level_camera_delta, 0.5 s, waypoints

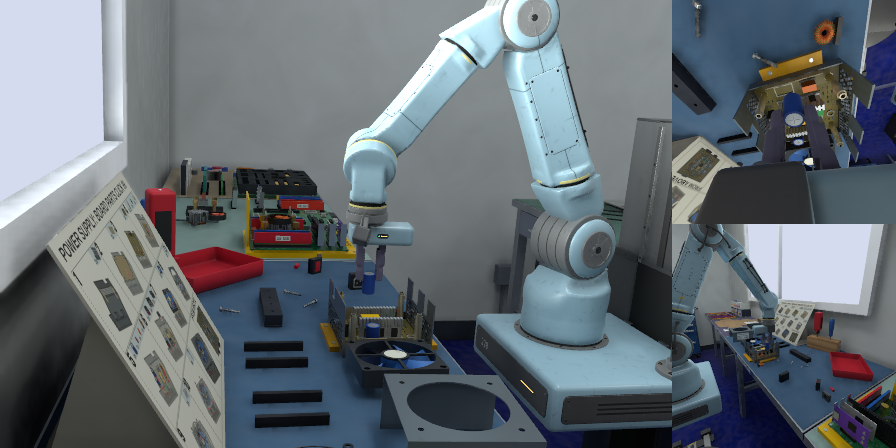R 64 317 1080, 0 100 0, 100 0 9, 20. Base. Camera 411, 1 21 98, 100 -6 0

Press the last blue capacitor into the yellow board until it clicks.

R538500403500492500480 B500500500
